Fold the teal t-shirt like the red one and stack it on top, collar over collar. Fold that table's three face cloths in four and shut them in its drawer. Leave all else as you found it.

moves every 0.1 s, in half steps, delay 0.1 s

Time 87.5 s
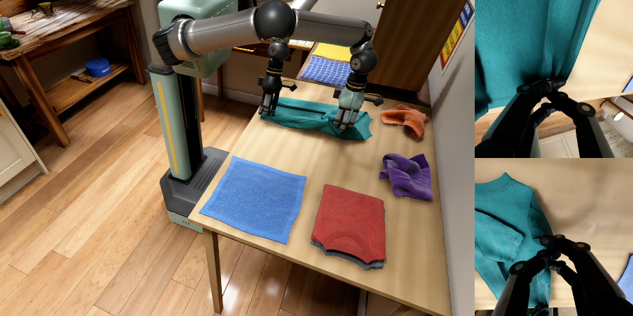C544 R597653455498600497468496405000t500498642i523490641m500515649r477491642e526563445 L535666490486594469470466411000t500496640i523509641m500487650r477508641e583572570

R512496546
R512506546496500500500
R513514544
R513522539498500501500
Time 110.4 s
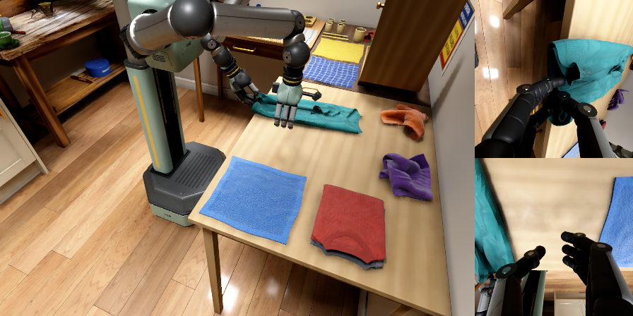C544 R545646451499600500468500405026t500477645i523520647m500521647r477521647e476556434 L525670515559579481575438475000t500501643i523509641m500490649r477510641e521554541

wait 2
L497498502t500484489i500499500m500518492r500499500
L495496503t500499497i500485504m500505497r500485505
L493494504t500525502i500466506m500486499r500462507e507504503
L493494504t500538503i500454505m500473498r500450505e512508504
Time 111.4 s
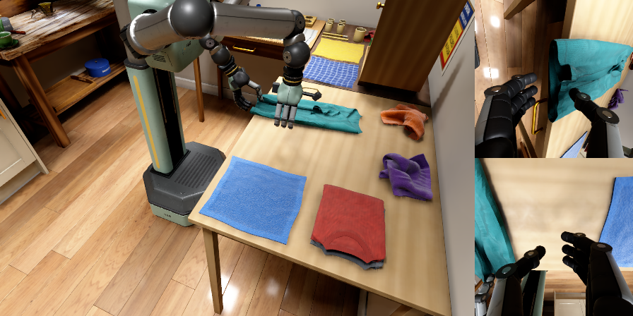C544 R546645451499600500468500405026t500477645i523520647m500521647r477521647e476556434 L523669515559579481575438475055t500537646i523463647m500464647r477460647e522554541

L492498505m500494499
L493498504r500499500
L495500503e508508502
L496502505e515516502
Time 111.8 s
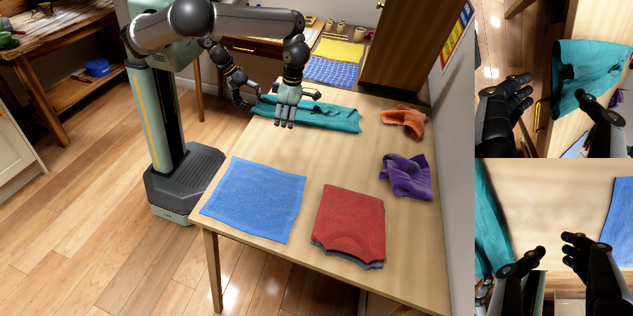C544 R545646451499600500468500405026t500477645i523520647m500521647r477521647e476556434 L522668516559579481575438475069t500544645i523457647m500457647r477458647e521554540

L496504505
L497506502
L497506502
L498506504
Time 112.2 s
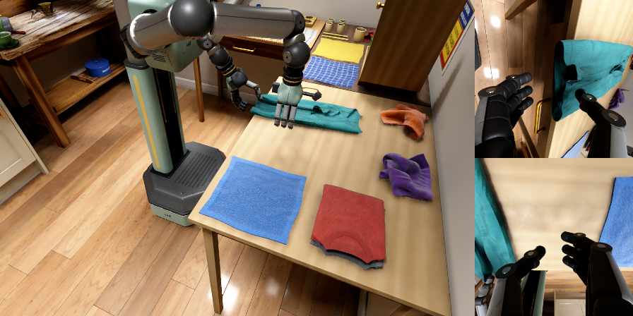C544 R546646451499600500468500405026t500477645i523520647m500521647r477521647e476556434 L522670516559579481575438475070t500545645i523457647m500457646r477458647e522557540

L498506504
L499506503
L499504503e514512503
L498504504e517518504
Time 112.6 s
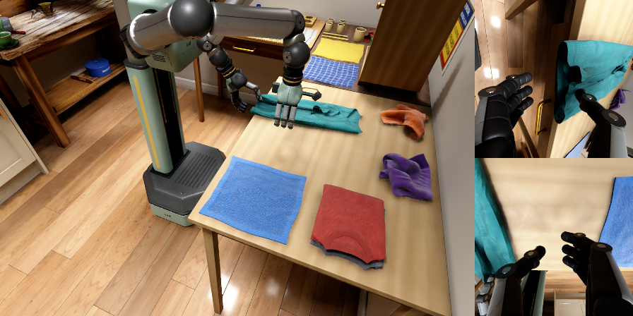C544 R545646451499600500468500405026t500477645i523520647m500521647r477521647e476556434 L522671516559579481575438475070t500545645i523457647m500457646r477458647e522558539

L498506501
L498506501
L497506502
L498504504
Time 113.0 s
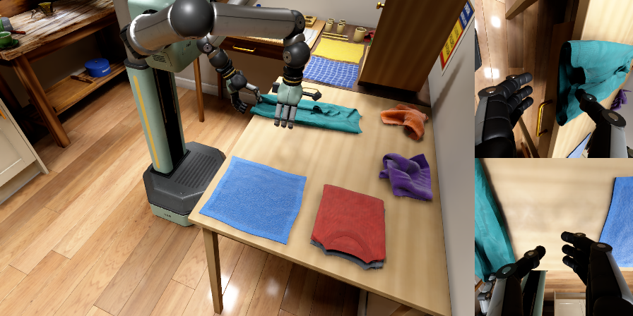C544 R546646451499600500468500405026t500477645i523520647m500521647r477521647e476556434 L521673516559579481575438475070t500545645i523457647m500457646r477458647e523561539

L499504503
L499504503
L499504503
hold
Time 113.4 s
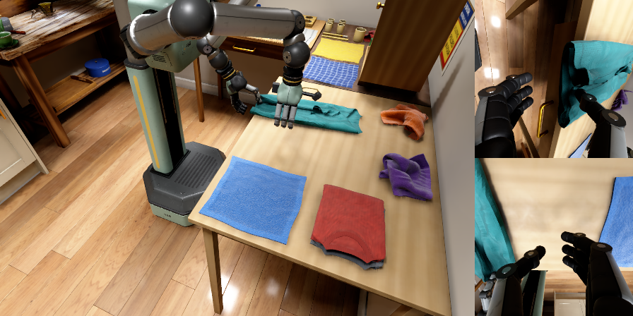C544 R545645451499600500468500405026t500477645i523520647m500521647r477521647e476556434 L521674517559579481575438475070t500545645i523457647m500457646r477458647e523562538

hold
hold
L503496501t500503500i500497500m500497500r500496500
L509494499499500498500t500507500i500493500m500493500r500493500
L515492498498500497500t500510500i500490500m500490500r500490500
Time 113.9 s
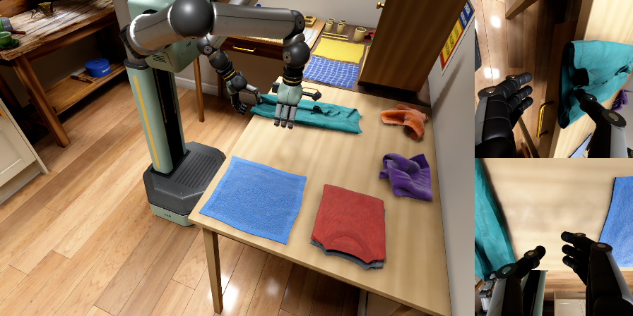C544 R545646451499600500468500405026t500477645i523520647m500521647r477521647e476556434 L522674516559579481575438475072t500546645i523456647m500456647r477456647e523562538

L517492497500500496500t500511500i500489500m500489500r500489500
L518492496499498494500
L518494496m500496500
L520494495498500497500e505490508
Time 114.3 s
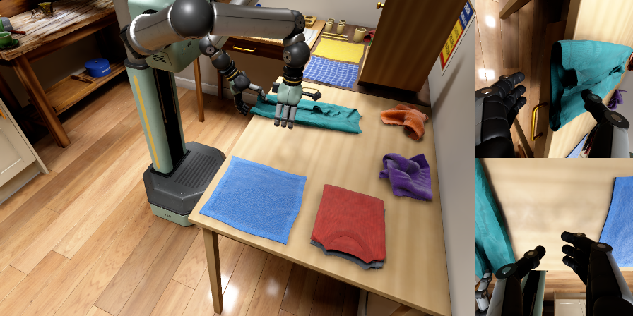C544 R546646451499600500468500405026t500477645i523520647m500521647r477521647e476556434 L526672515562576480572435476093t500556645i523445647m500445647r477445647e524561539

L520496495e500484507
L518496496e501482509
L518496496e503484512
L520498495e508488514
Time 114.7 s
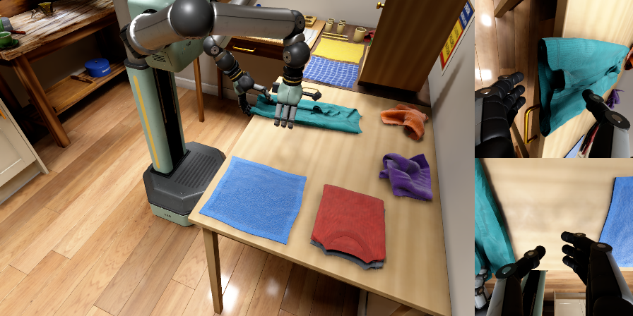C544 R545646451499600500468500405026t500477645i523520647m500521647r477521647e476556434 L530672513562575480572434477095t500557645i523444647m500444647r477444647e524559540

L520498495
L520494495
L517492497
L509486499
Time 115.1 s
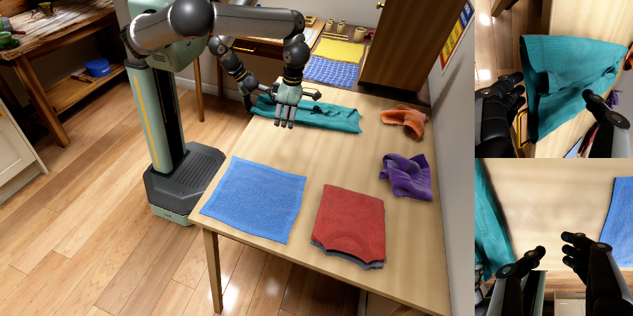C544 R546646451499600500468500405026t500477645i523520647m500521647r477521647e476556434 L535671512562576480572435477095t500557645i523444647m500444647r477444647e526557543

L503478501
L498476501
L498476501
L499476503
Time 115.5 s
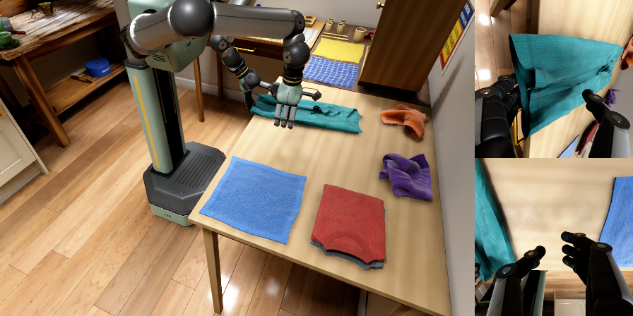C544 R545646451499600500468500405026t500477645i523520647m500521647r477521647e476556434 L536667511562576480572435477095t500557645i523444647m500444647r477444647e527554546

L498476504
L497482502
L497488502
hold
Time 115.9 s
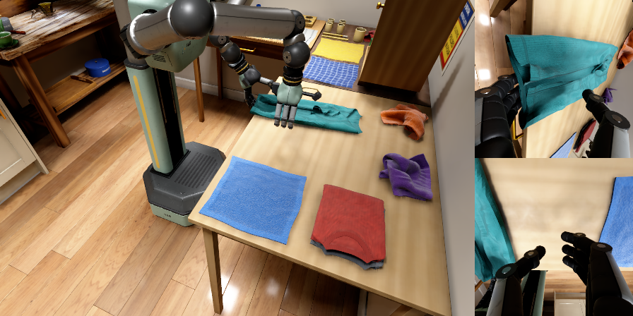C544 R545645451499600500468500405026t500477645i523520647m500521647r477521647e476556434 L536663512562576480572435477095t500557645i523444647m500444647r477444647e527550548

L499496503
L499498503
hold
hold
hold
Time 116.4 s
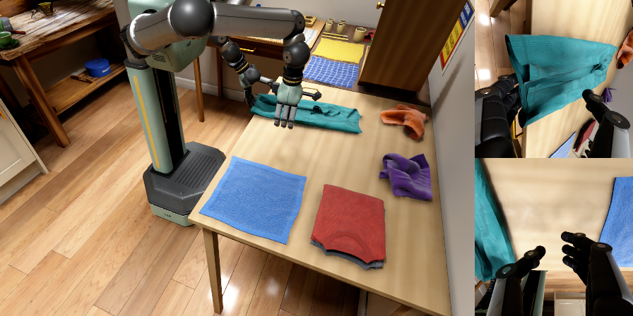C544 R545646451499600500468500405026t500477645i523520647m500521647r477521647e476556434 L536662512562576480572435477095t500557645i523444647m500444647r477444647e527550549

L498500504t500493500i500503500m500503500r500502500
L495502503t500492500i500505500m500505500r500504500
L495502503
L495502503t500498500i500505500m500505500r500504500
L493502504i500505500m500505500r500504500
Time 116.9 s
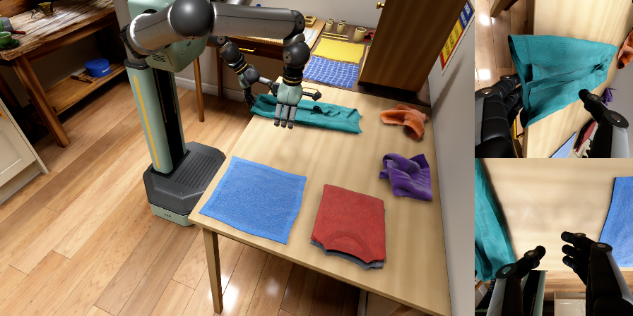C544 R545646451499600500468500405026t500477645i523520647m500521647r477521647e476556434 L535663512562576480572435477084t500551645i523448647m500448647r477447647e526550548

L493502504i500505500m500505500r500504500
L495502503t500499500i500505500m500505500r500504500
L495502503t500497500i500505500m500505500r500504500
L496502505i500505500m500505500r500504500
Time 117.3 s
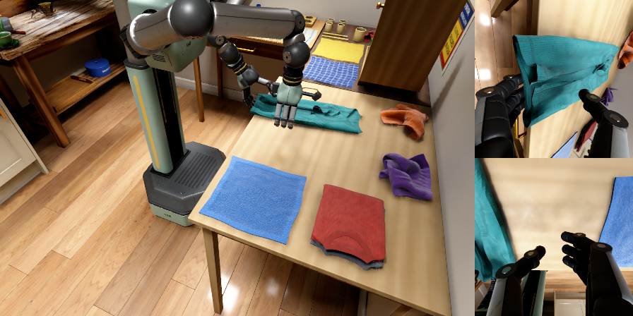C544 R545646451499600500468500405026t500477645i523520647m500521647r477521647e476556434 L534664512562576480572435477079t500551645i523454647m500454647r477452647e526551547

L496502505t500496500i500505500m500505500r500504500
L495502503t500496500i500505500m500505500r500505500
L495502503t500496500i500505500m500505500
L495502503t500496500i500505500m500505500r500505500
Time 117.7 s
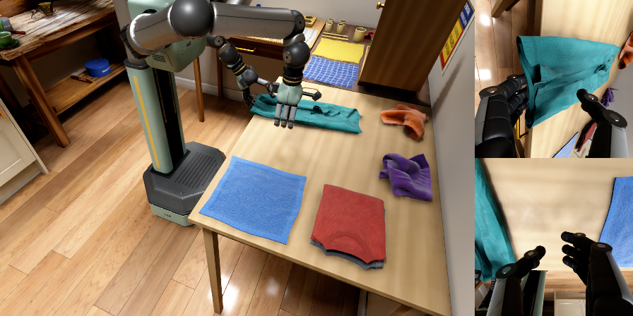C544 R545646451499600500468500405026t500477645i523520647m500521647r477521647e476556434 L533665512562576480572435477070t500547645i523459647m500460647r477456647e525551546

L493502504i500505500m500505500r500505500
L493502504t500495500i500505500m500505500r500505500
L495502503t500495500i500505500m500505500r500505500
L495502503t500495500i500505500m500505500r500505500
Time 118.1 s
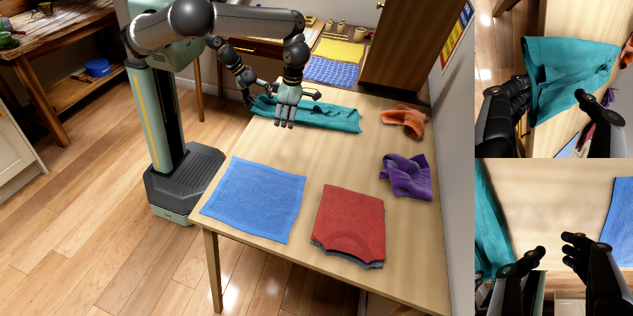C544 R545646451499600500468500405026t500477645i523520647m500521647r477521647e476556434 L532665513562576480572434477060t500543645i523465647m500465647r477462647e525552545

L495502503t500495500i500505500m500505500r500505500
L495502503t500495500i500505500m500505500r500505500
L495502503t500495500i500505500m500505500r500505500
L493502504t500495500i500505500m500505500r500506500
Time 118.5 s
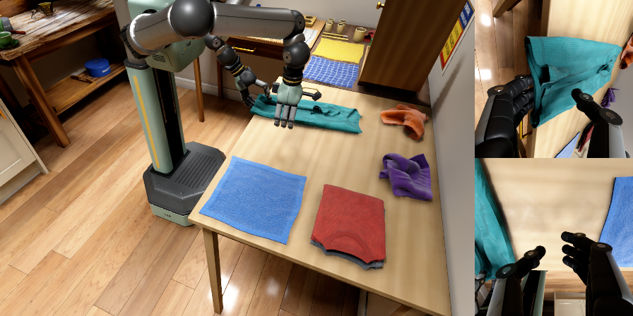C544 R545646451499600500468500405026t500477645i523520647m500521647r477521647e476556434 L531666513562576480572434477049t500538645i523470647m500471647r477467647e524553544

L493502504t500495500i500505500m500505500r500506500
L495502503t500495500i500505500m500505500r500506500
L495502503t500495500i500505500m500505500r500506500
L495502503t500495500i500505500m500505500r500506500
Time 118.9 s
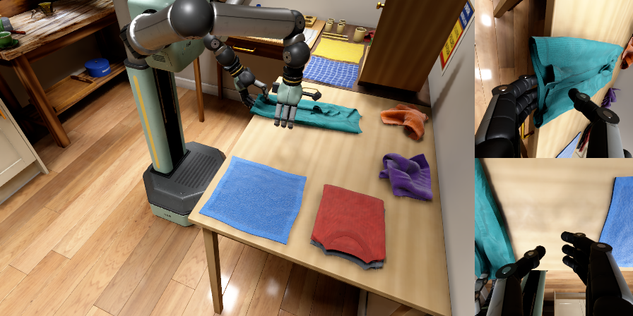C544 R545646451499600500468500405026t500477645i523520647m500521647r477521647e476556434 L530667513562576480572435477039t500533645i523476647m500476647r477474647e523553543

L495502503t500495500i500505500m500505500r500506500
L496502505t500495500i500505500m500505500r500506500
L496502505t500495500i500505500m500505500r500506500
L495502503t500495500i500505500m500505500r500506500
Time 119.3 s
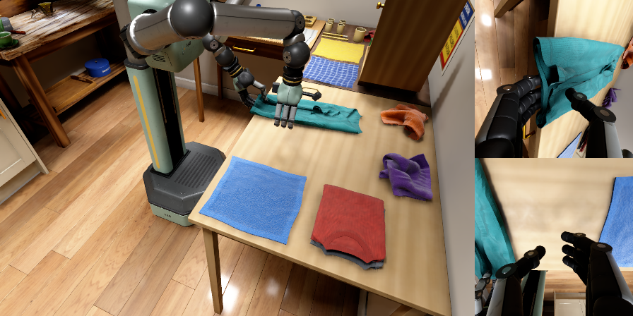C544 R545646451499600500468500405026t500477645i523520647m500521647r477521647e476556434 L530668514562576480572434477028t500528645i523482647m500482647r477480647e523554542

L493502504t500495500i500505500m500505500r500506500
L493502504t500495500i500505500m500505500r500506500
L495502503t500495500i500505500m500505500r500506500
L495502503t500495500i500506500m500505500r500506500
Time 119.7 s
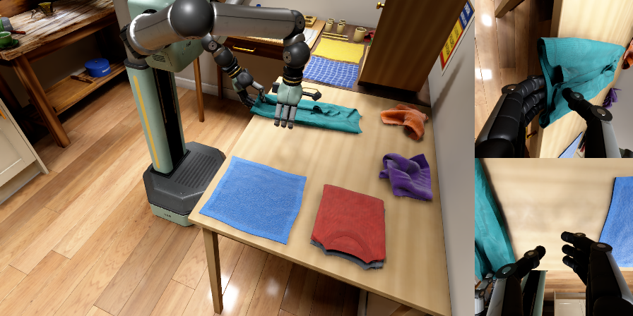C544 R545646451499600500468500405026t500477645i523520647m500521647r477521647e476556434 L528668514562576480572434477017t500522645i523487647m500487647r477487647e522555541

L495502503t500495500i500506500m500506500r500506500e510510501
L495502503t500495500i500506500m500506500r500506500e510512501
L496502505t500495500i500506500m500506500r500506500
L496500505t500495500i500506500m500506500r500507500
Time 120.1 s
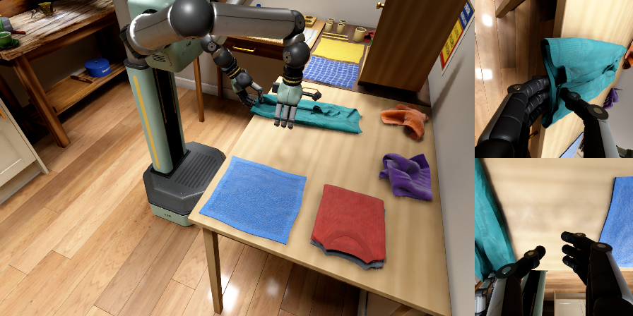C544 R546646451499600500468500405026t500477645i523520647m500521647r477521647e476556434 L528669514562576480572435477006t500517645i523494647m500494647r477494647e523556541

Lt500494499i500506499m500506499r500505499
Lt500494499m500505499r500504499
Lt500495500r500502499
Lt500492497i500503499m500506497r500505498
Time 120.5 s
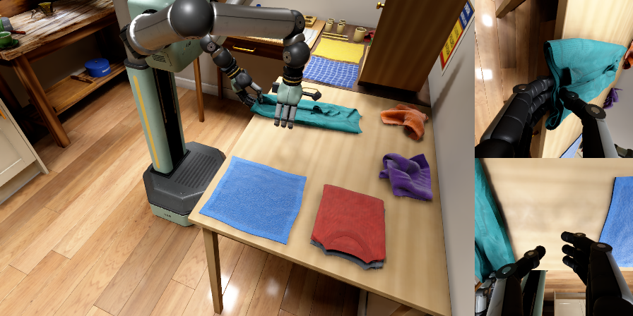C544 R545645451499600500468500405026t500477645i523520647m500521647r477521647e476556434 L527669514562576480572434477002t500515646i523499647m500496648r477498647e522557540

Lt500491496i500504499m500508497r500505498
Lt500490496
Lt500489495i500504498m500509496r500504498
Lt500488495m500510496
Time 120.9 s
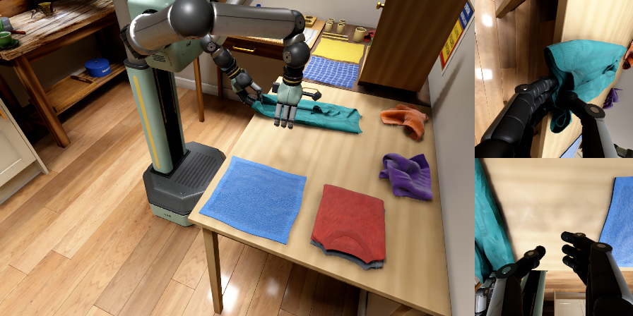C544 R545646451499600500468500405026t500477645i523520647m500521647r477521647e476556434 L527669514562576480572434477001t500514646i523502646m500495648r477502646e522557540

hold
Lt500487495i500502499m500511496r500503499
Lt500486494i500502499m500511495
L501492502501500502500m500512495r500503498e504488510
L503478501502500503500t500485493i500502499r500503498e496464519
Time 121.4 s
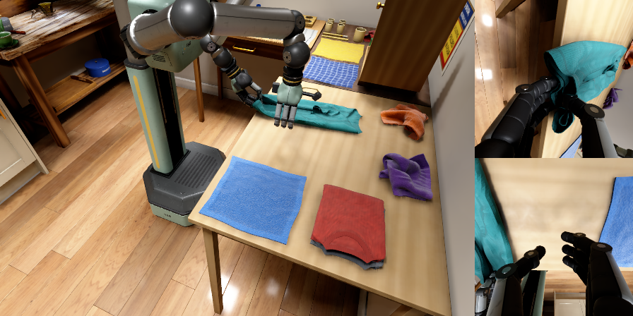C544 R545646451499600500468500405026t500477645i523520647m500521647r477521647e476556434 L527669514562576480572434477001t500513646i523504644m500495648r477504645e522557540

L506464499501500506500i500503499r500503498e502448537
L511452498503500508500t500484492m500513494r500503499e519450557
L517444497503500508500t500483492i500503499m500514494e534452570
L521442496502500511500r500503499e536460577
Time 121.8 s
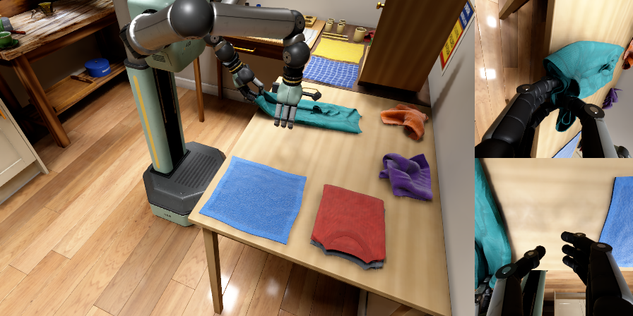C544 R545646451499600500468500405026t500477645i523520647m500521647r477521647e476556434 L529664514560578481574437476001t500513645i523506644m500494648r477505644e523547547

L525444494503500512500t500482491i500502498m500515493r500503498e534466578
L528446492506500513500m500516493e531472577
L530448491504500514500t500481490i500502498r500503498e528480572
L534452491504500514500t500481490m500517492e524486565
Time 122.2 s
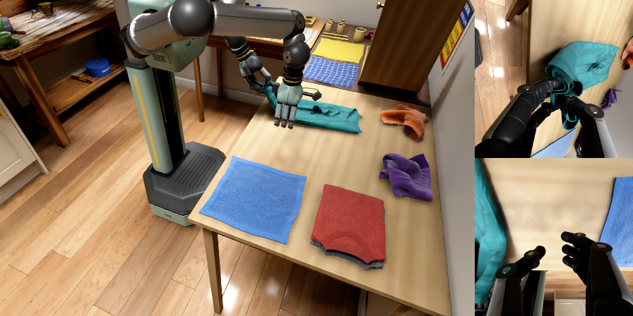C544 R546646451499600500468500405026t500477645i523520647m500521647r477521647e476556434 L534650512552584484580446474000t500512645i523508642m500494649r477508643e530539564

L538454488504500514500t500480489i500502499
L542458488505500516500t500480489m500518492r500502499
L545462486506500517500t500480489i500502499m500519491r500503499
L547468485507500519500t500480489m500520491
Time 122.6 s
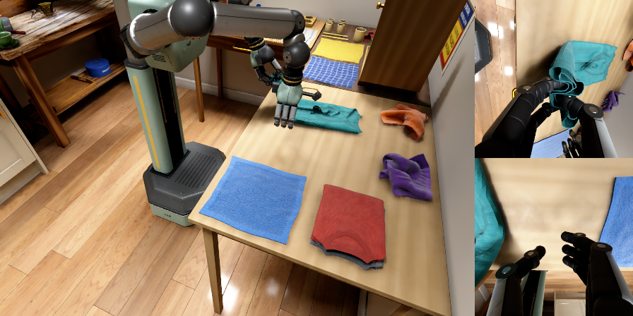C544 R545646451499600500468500405026t500477645i523520647m500521647r477521647e476556434 L542641509542590486585456472000t500510644i523510641m500492649r477509642e534537577

L542474488505500516500r500502499
L532482492503500512500
L518490496501500506500
hold
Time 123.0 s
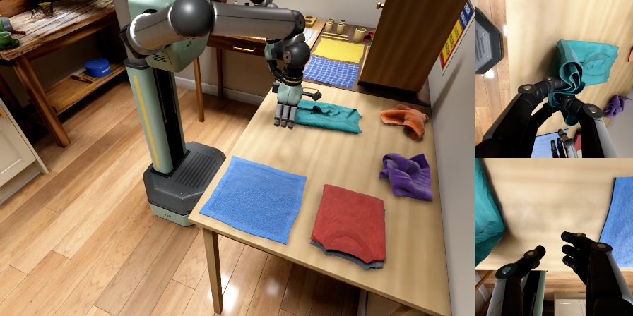C544 R546646451499600500468500405026t500477645i523520647m500521647r477521647e476556434 L551636506530595490590468471000t500508644i523510641m500491649r477510642e537538581

hold
L498498501
L498498501500500500500
hold
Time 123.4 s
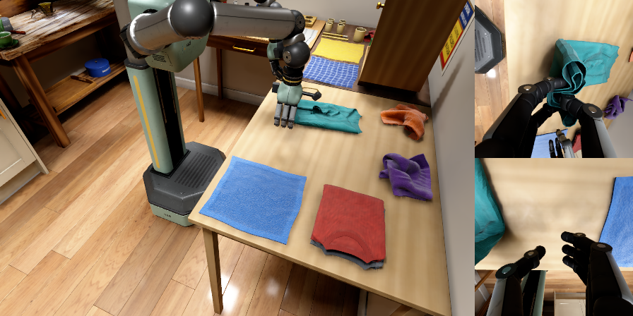C544 R545645451499600500468500405026t500477645i523520647m500521647r477521647e476556434 L552635506529595490590469471000t500508643i523510641m500491650r477511641e537538581

hold
L499498503 B501500500
B507500500
B518499500
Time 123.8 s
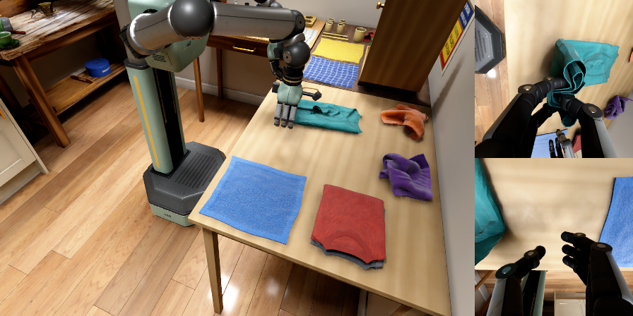C544 R546645451499600500468500405026t500477645i523520647m500521647r477521647e476556434 L552635506529595490590469470000t500508643i523510641m500490650r477511641e537538581

B530498501
B540497501
B544497501
B543497500
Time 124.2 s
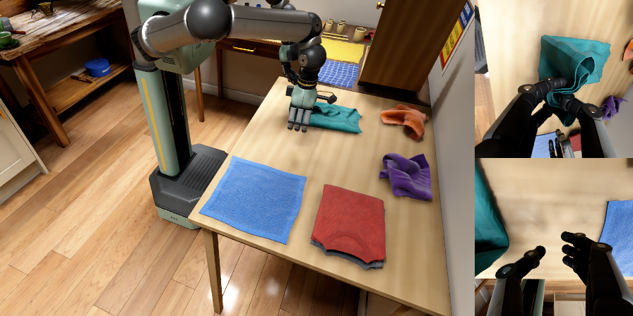C544 R556645446499600500468500405026t500477645i523520647m500521647r477521647e487556429 L562635501529595490590469471000t500508643i523510641m500490650r477511641e548539576

B537498500
B528498501
B516499501
hold
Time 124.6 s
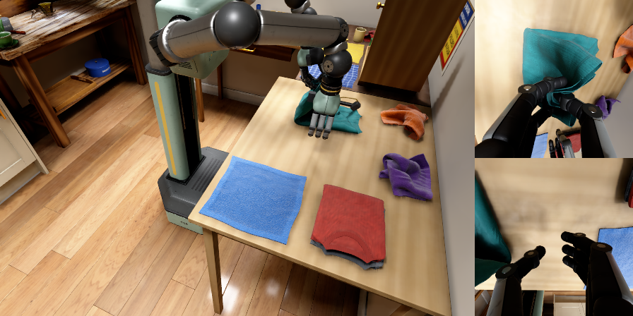C544 R572646438499600500469500405026t500477645i523520647m500521647r477521647e501556421 L578635493529595491591469471000t500507643i523510641m500490650r477511641e562538569

hold
hold
hold
hold
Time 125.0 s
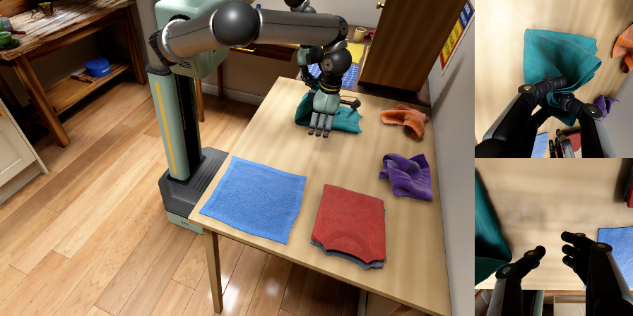C544 R571645438500600500468500405026t500477645i523520647m500521647r477521647e502556420 L577635493530595490590469471000t500507643i523510641m500490650r477511641e563538568

hold
hold
hold
hold
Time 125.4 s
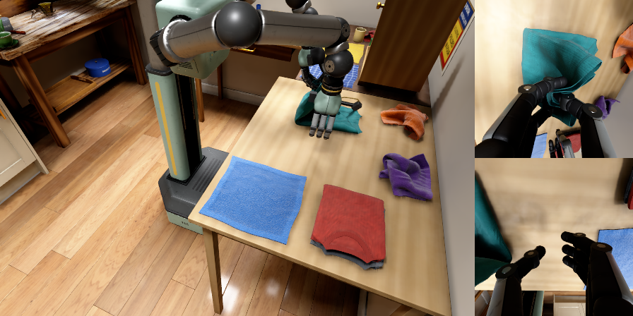C544 R572646438499600500468500405026t500477645i523520647m500521647r477521647e502556420 L578635493529595491591469471000t500507643i523510641m500490650r477511641e563538568

L513502502500500504500
L528506499503500508500
L543510497505500511500
L550512497504502514500
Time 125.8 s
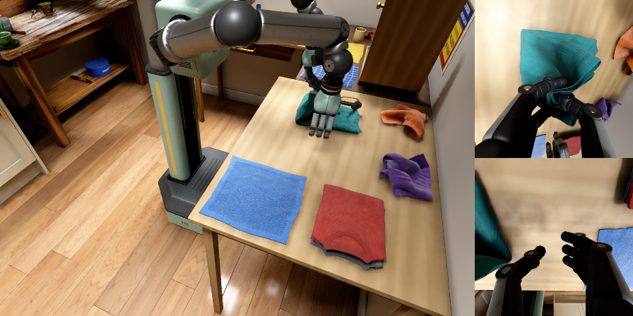C544 R572645438499600500468500405026t500477645i523520647m500521647r477521647e502556420 L582636493525596492592473470000t500507643i523510641m500490650r477511641e564540568

L553516495503502517500
L551518492503500517500
L548524487505500516500
L544530484506500513500
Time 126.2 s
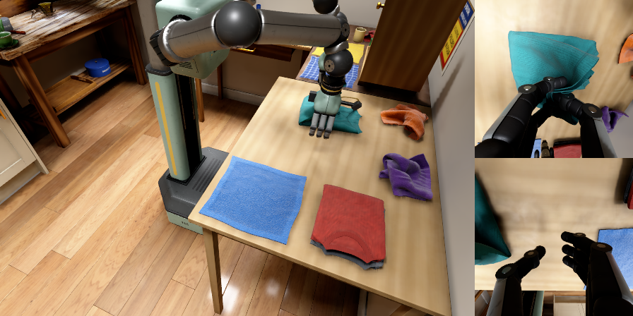C544 R572645438499600500468500405026t500477645i523520647m500521647r477521647e502556420 L594640491513599495594486469000t500507643i523510641m500490650r477511641e568545566

R498500501 L542532484505500511500
L541534486503500512500
L539538487503500512500
L538538489505500511500
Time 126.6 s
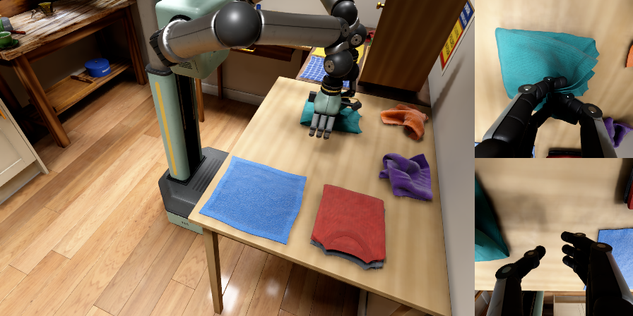C544 R572646438499600500468500405026t500477645i523520647m500521647r477521647e502556420 L603648487503600499595497469000t500507643i523510641m500490650r477511641e569554556

L538540489506500513500
L534538491504500514500
L525534494502500511500
L517522497501500506500e485552453
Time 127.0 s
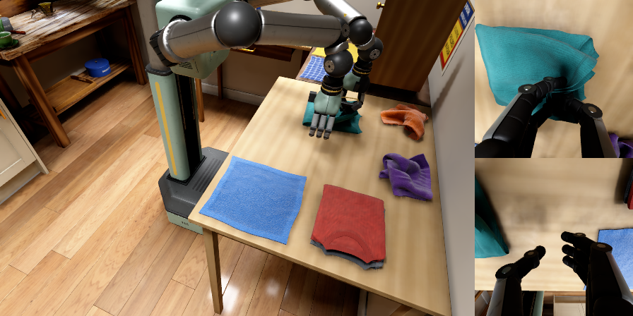C544 R572646438499600500468500405026t500477645i523520647m500521647r477521647e502556420 L611656485492600502595508469000t500507643i523510641m500490650r477511641e568565543

L507508500e489538467
Le495518484
L498498504
hold
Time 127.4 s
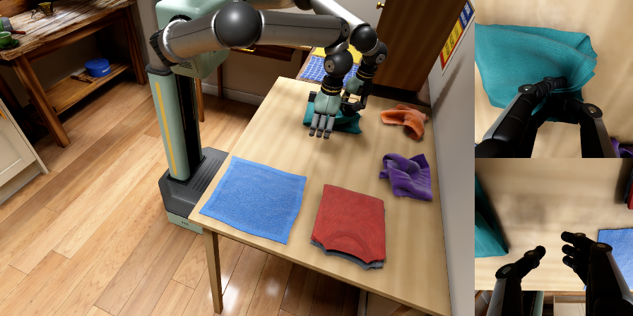C544 R572646438499600500468500405026t500477645i523520647m500521647r477521647e502556420 L613658484491600503594510469000t500507643i523510641m500490650r477511641e566572537

hold
hold
hold
L496498505
hold
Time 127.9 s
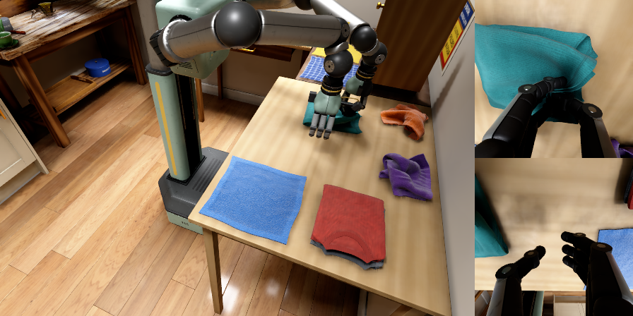C544 R572646438499600500468500405026t500477645i523520647m500521647r477521647e502556420 L613658484491600503594510469000t500507643i523510641m500490650r477511641e566572538

L496498505
hold
hold
hold
L498502504
